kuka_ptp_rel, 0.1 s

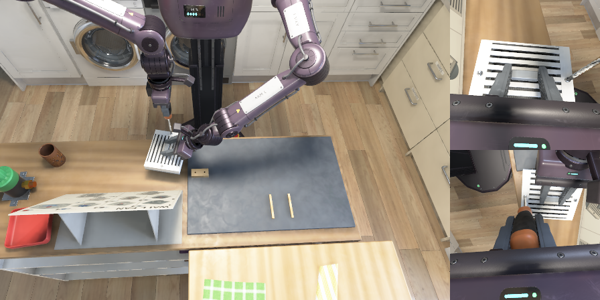R joints 122 36 -127 135 -61 7 -85, 331 -140 242, 0 0 -100, 100 -5 1, 29. L joints 77 13 -122 84 -10 17 -117, 400 -155 103, -16 -76 -63, -98 21 0, 39. Torso joints 897. Base. Camera 916 -11 1000, -48 6 -87, 6 100 4

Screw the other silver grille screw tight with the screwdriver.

R: PTP_REL {A1 0.37, A2 0.09, A3 -0.27, A4 0.36, A5 0.24, A6 -0.05, A7 -11.11}
R: GRIP(0.2)
L: PTP_REL {A1 0.06, A2 0.06, A3 0.01, A4 0.11, A5 -0.01, A6 -0.03, A7 0.01}
L: GRIP(29.6)
